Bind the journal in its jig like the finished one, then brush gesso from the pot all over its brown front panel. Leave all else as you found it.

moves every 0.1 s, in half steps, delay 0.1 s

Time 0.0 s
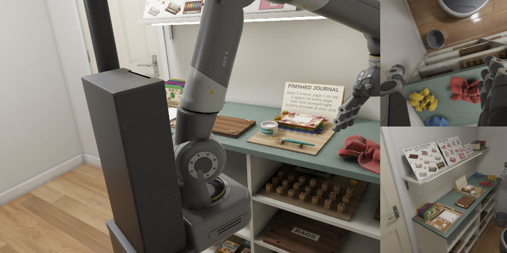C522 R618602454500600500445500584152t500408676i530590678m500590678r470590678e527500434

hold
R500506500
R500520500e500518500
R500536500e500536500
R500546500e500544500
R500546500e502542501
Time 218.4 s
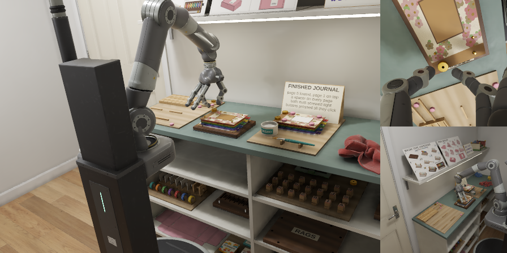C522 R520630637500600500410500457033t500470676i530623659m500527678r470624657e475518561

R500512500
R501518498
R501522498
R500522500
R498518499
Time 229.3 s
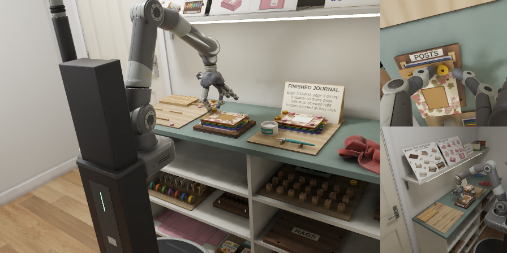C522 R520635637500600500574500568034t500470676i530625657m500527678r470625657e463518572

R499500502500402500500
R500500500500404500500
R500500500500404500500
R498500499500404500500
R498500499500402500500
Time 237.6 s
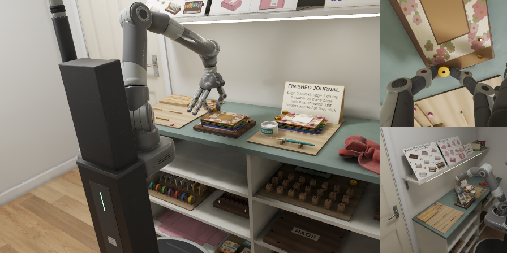C522 R520637637500600500411500455025t500476676i530620661m500523679r470619662e450521585

Ri500502498r500503497
Rt500497499i500503497m500502499r500505496
Ri500504497r500505496
Rr500503497
hold
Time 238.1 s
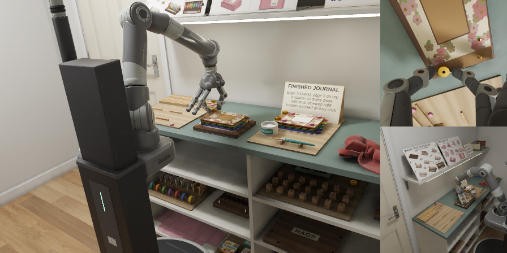C522 R520637637500600500411500455033t500471676i530624658m500527678r470623658e450521585

R500496500r500504496e493500502
R500492500500486500500r500505496e494500500
R499492497500444500500
R499494497500408500500
R501496498500398500500r500501499
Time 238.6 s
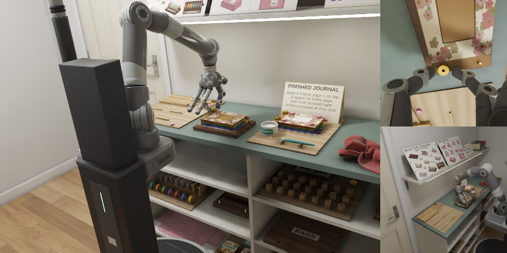C522 R520635637500600500428500431033t500470676i530624657m500527678r470624657e450520584

R500498500500398500500i500500499
R500500500500398500500
R501500498500398500500i500501499
R500498500500398500500
R502500501500398500500
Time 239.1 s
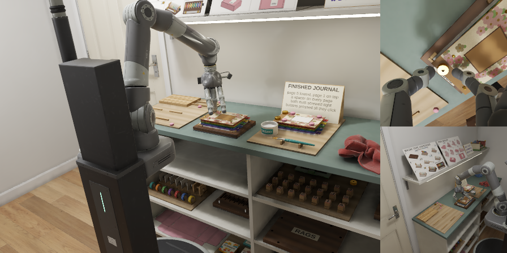C522 R520635637500600500519500402033t500470676i530625656m500527678r470625657e455519578

R502500501500398500500
R500500500499398502500
R500498500499398502500
R502500501500398500500
R500500500500400500500
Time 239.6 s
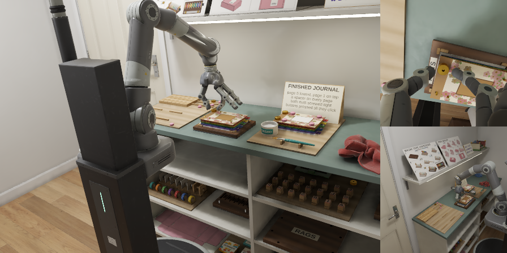C522 R520635637500600500593500462033t500470676i530625657m500527678r470625657e459518575

R500500500500402500500
R500500500500402500500
R500500500500402500500
R500500500500404500500
R500500500500404500500
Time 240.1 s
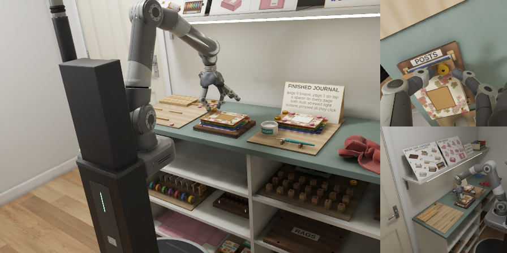C522 R520635637500600500584500554033t500470676i530625657m500527678r470625657e462518573

R500500500500402500500
R498500499500402500500
R498500499500404500500
R500500500500404500500
R500498500500402500500
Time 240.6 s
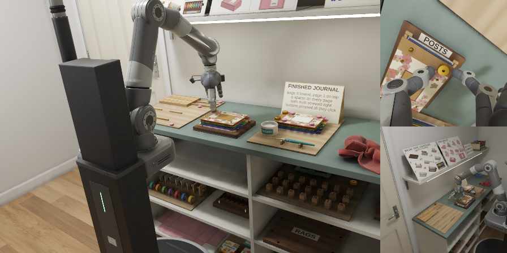C522 R520635637500600500505500600033t500470676i530625657m500527678r470625657e465517570

R500498500500402500500
R500500500498404499500
R500500500498406499500
R500500500500410500500
R501500498500414500500
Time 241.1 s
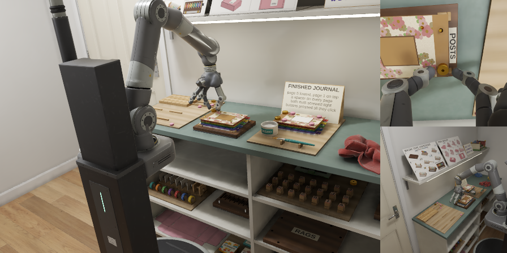C522 R520635637500600500423500563033t500470676i530625657m500527678r470625657e467517569

R500504500500410500500
R500506500500404500500
R501508498500404500500
R501508498500404500500
R500506500500428500500
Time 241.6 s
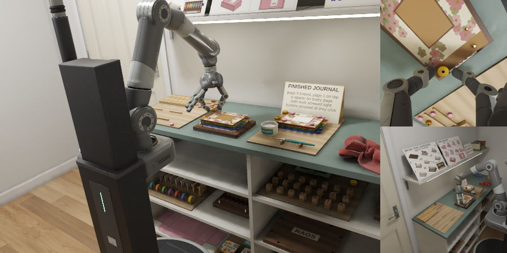C522 R520636637500600500402500478033t500470676i530625657m500527678r470625657e470518567

R500502500500470500500
hold
hold
R500500500500500500500t500504500m500495500
hold
Rt500504500
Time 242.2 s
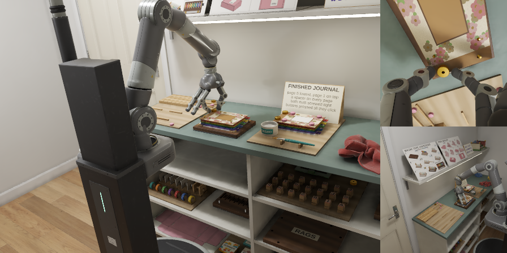C522 R520637637500600500410500456032t500471676i530625657m500526678r470625657e471518566

Rt500504500m500495500
Rt500504500m500495500
Rt500499500m500495500
Rt500501500i500499501m500497499r500499501
Rt500505498i500494505m500493497r500496503
R500500500t500507498i500493506m500491496r500493506
Ri500492506r500493506
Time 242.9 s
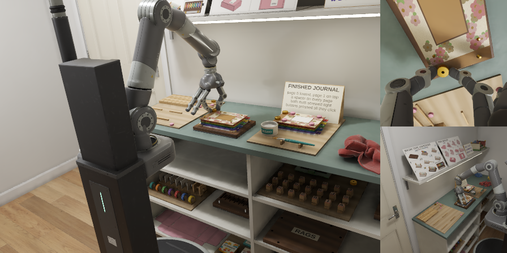C522 R520637637500600500410500456022t500475676i530623658m500520678r470623658e471518566

Rt500507498i500492506m500490497r500492506
Ri500492506r500492506
Ri500492505r500492506
Ri500505497r500505496
Ri500505497r500505497
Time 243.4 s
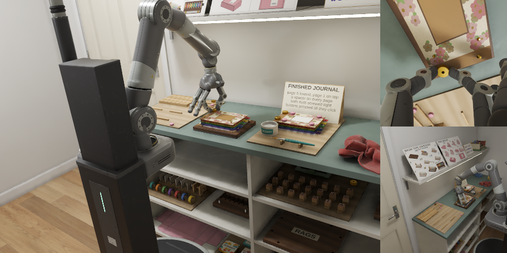C522 R520637637500600500410500456021t500476675i530611668m500520678r470612667e471518566

Ri500505497r500504497
Ri500503498r500504496
Rr500504497
Rr500505496
Ri500502499r500504496
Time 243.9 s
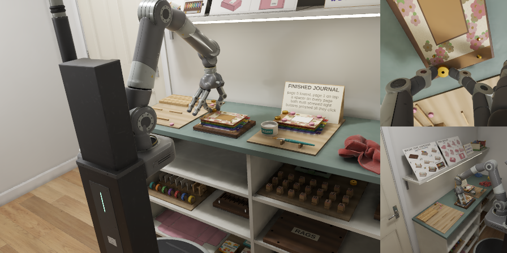C522 R520637637500600500410500456020t500476675i530618663m500520678r470618662e471518566

hold
hold
hold
R500500500500542500500
R499500502500584500500
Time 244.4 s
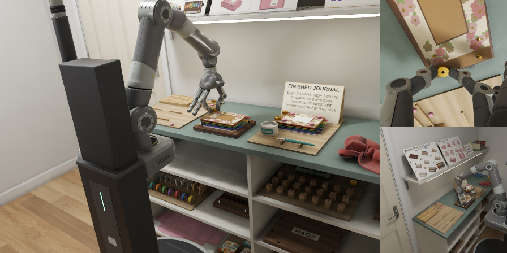C522 R520637637500600500410500456020t500476675i530619662m500520678r470617663e471518566

R499500502500598500500
R500500500500598500500
R500500500500598500500
R500500500500598500500
R500500500500598500500
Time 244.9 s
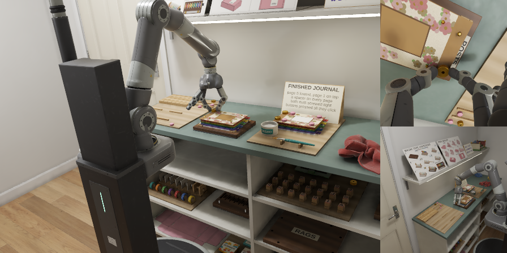C522 R519637637500600500410500543020t500476675i530619661m500520678r470617663e469518568

R500500500500598500500
R500500500500598500500
R500500500500598500500
R500500500500598500500
R500500500502596501500
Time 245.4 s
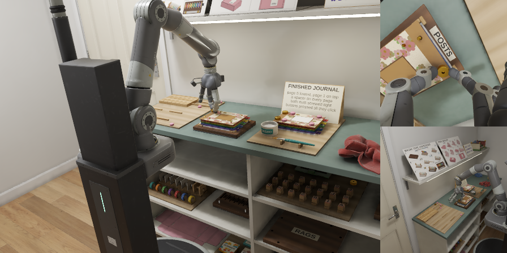C522 R520637637500600500482500598020t500476675i530619661m500520678r470617663e467518571

R500498500502596501500
R500498500500598500500
R500500500500598500500
R500500500500598500500
R500500500500598500500
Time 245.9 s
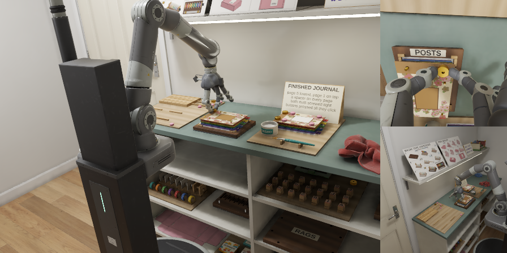C522 R520637637500600500570500572021t500476675i530619661m500520678r470617663e464518573

R500500500500598500500
R500498500500600500500
R500500500500602500500
R500500500500602500500
R500498500500602500500
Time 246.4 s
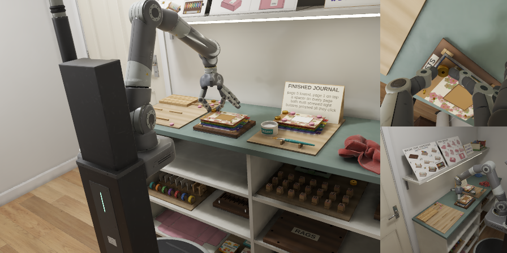C522 R520637637500600500599500483020t500476675i530619661m500520678r470617663e462518575

R500500500500602500500
R498500499501602498500
R499498497501602498500
R498498499500602500500
R500500500500602500500
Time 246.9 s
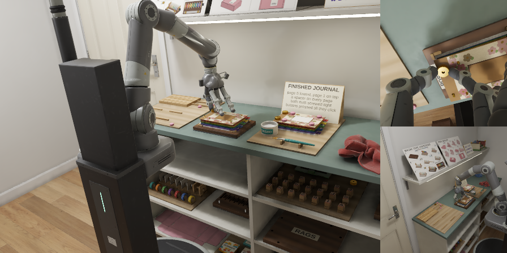C522 R520637637500600500539500408020t500476675i530619661m500520678r470617663e458518577

R500500500500602500500e481506519
R498498499500602500500
R500500500500602500500
R500500500500604500500
R500498500500602500500
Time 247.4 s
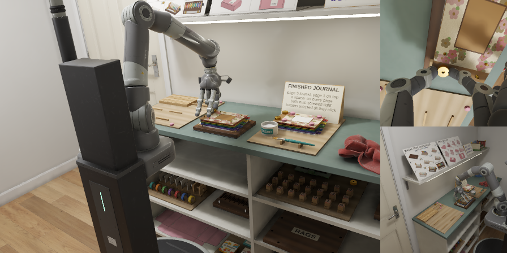C522 R520637637500600500444500417020t500476675i530619661m500520678r470617663e453520582

R500498500500568500500
R500500500500526500500
hold
hold
Rt500504499i500503498m500494498r500501499
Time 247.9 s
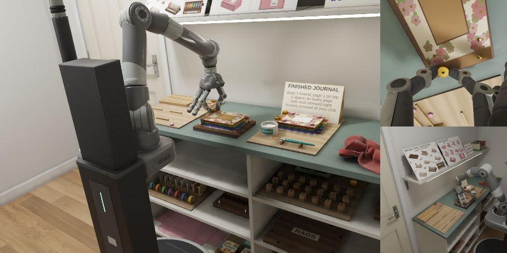C522 R520637637500600500410500455020t500476675i530619661m500520678r470617663e450521585

Rt500501500i500501500m500499500e494502506
R500498500t500499500i500499501m500501500r500501499
Rt500497500m500502500
Rt500496500i500501499m500503500
Rt500495500i500504497m500506500r500505496
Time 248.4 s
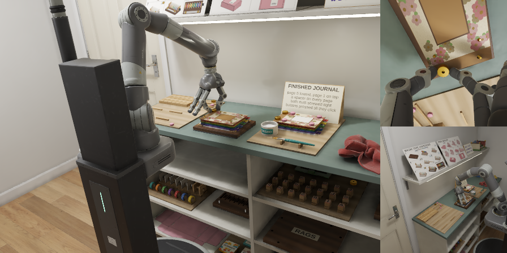C522 R520637637500600500411500455025t500474676i530618663m500522679r470614666e449521586

Rt500497500i500505496r500507495
Ri500505496r500509492
Ri500503497r500506495
Rr500505495
R500498500r500503497
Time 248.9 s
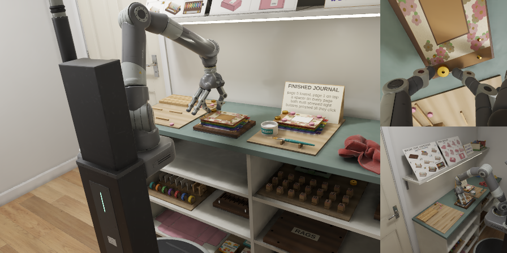C522 R520637637500600500411500455034t500471676i530623658m500528679r470622659e449521585

R500496500i500501499e494502504
R500492500500482500500i500501499r500505496e495500502
R498492499500440500500r500505496
R501494498500406500500
R503496499500396500500
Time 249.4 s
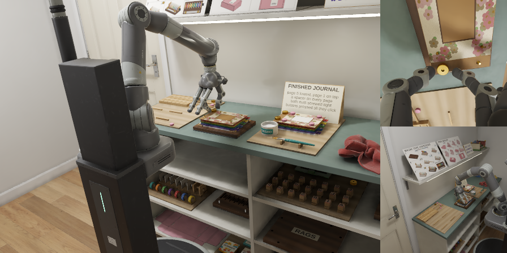C522 R519635637500600500429500430034t500471676i530624657m500528679r470623658e449521585

R500498500500398500500
R500500500500398500500
R501500498500398500500
R502500501500398500500
R500500500500398500500
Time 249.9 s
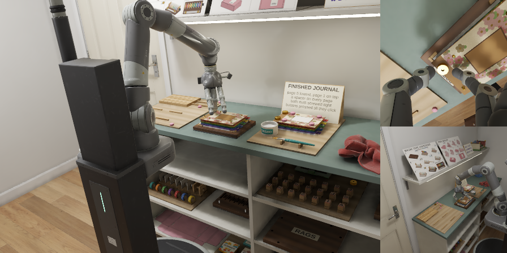C522 R520635637500600500521500402034t500471676i530625657m500528679r470625657e455519579

R502500501500398500500
R502500501500398500500
R500500500500398500500
R498498499500398500500
R500498500500400500500
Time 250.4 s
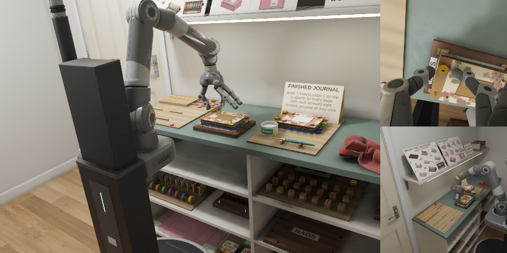C522 R520635637500600500593500464034t500471676i530625657m500528679r470625657e459518576

R500500500500402500500
R500500500500404500500
R499500502500404500500
R499500502500402500500
R500500500500402500500
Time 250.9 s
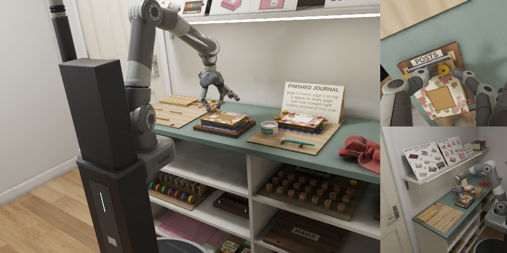C522 R520635637500600500583500556034t500471676i530625657m500528679r470625657e462517573

R500500500500404500500
R500500500500402500500
R500500500500402500500
R500500500500404500500
R500500500498404499500
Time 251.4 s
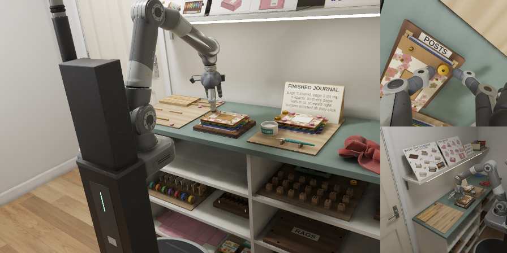C522 R520635637500600501503499600034t500471676i530625657m500528679r470625657e465517571

R500500500498402499500
R498500499500402500500
R499500497500406500500
R500498500500412500500
R500500500500414500500
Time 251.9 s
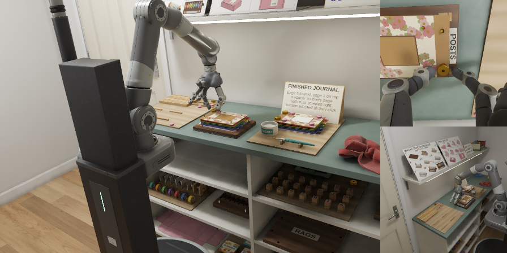C522 R519635637500600500421500562034t500471676i530625657m500528679r470625657e467517569

R500504500500410500500
R501506498500404500500
R500508500500402500500
R500508500500404500500
R500504500500434500500
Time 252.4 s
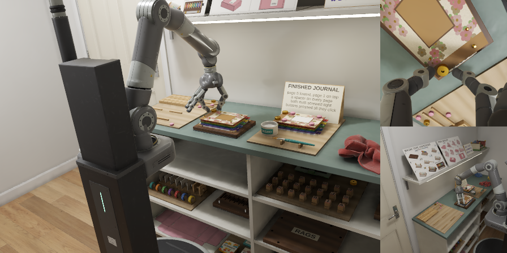C522 R519636637500600500403500476034t500471676i530625657m500528679r470625657e470517567

R500502500500474500500
hold
hold
Rt500502500m500497499
Rt500505500m500494499
hold
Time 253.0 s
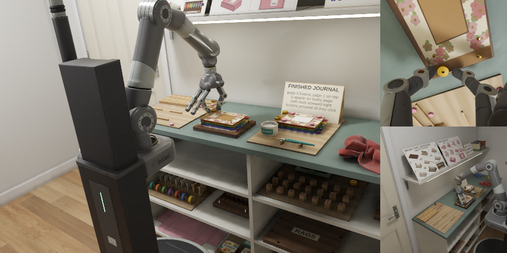C522 R519637637500600500410500457032t500471676i530625657m500526678r470625657e471518567

Rt500505500m500495500
Rt500505500m500496500
Rt500499500m500496500
Rt500501499m500499499
Rt500505498i500497503m500494498r500498502
Rt500508498i500493506m500491497r500494505
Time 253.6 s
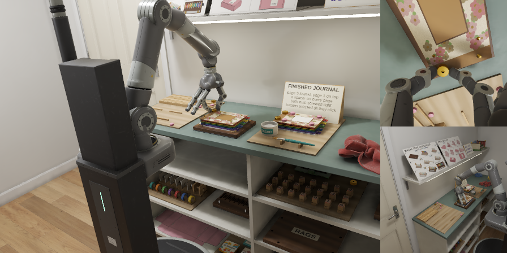C522 R519637637500600500410500457023t500475676i530625657m500521678r470625657e471518567

Rt500508498i500493506m500491497r500492506
Ri500492506m500491497r500492506
Ri500492506r500492506
Ri500492506r500492505
Ri500504497r500504497
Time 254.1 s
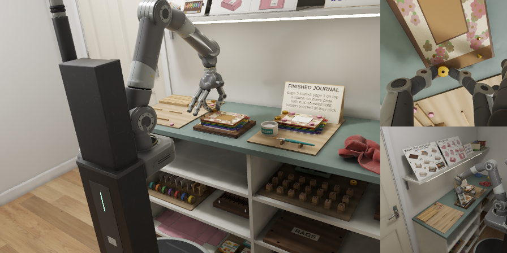C522 R519637637500600500410500457020t500476676i530613666m500520678r470613666e471518567

Ri500505497r500505497
hold
Ri500504497r500505496
Ri500502498r500502499
Rr500502499
Ri500502499
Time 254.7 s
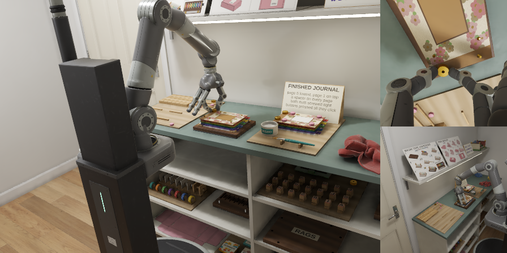C522 R519637637500600500410500457020t500476676i530619662m500520678r470619662e471518567

hold
hold
hold
R498500499500542500500
R498500499500584500500
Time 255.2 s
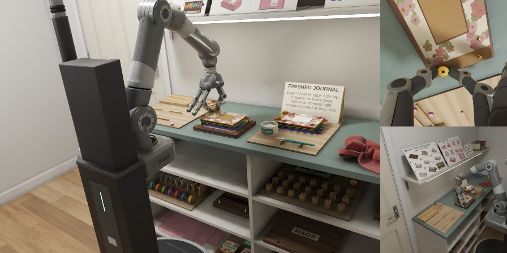C522 R519637637500600500410500457020t500476676i530620662m500520678r470619662e471518567

R500500500500596500500
R500500500500598500500
R500500500500598500500
R500500500499598502500
R500500500499598502500
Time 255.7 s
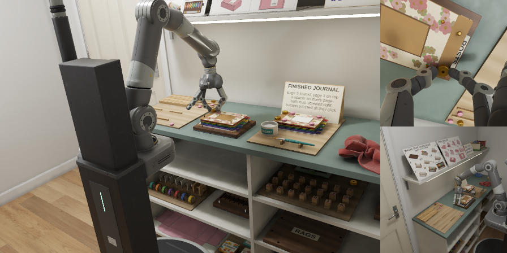C522 R519637637500600500410500543020t500476676i530619662m500520678r470619662e469517569

R499500502500598500500
R499498502500598500500
R500500500500596500500
R500500500500596500500
R500498500500598500500
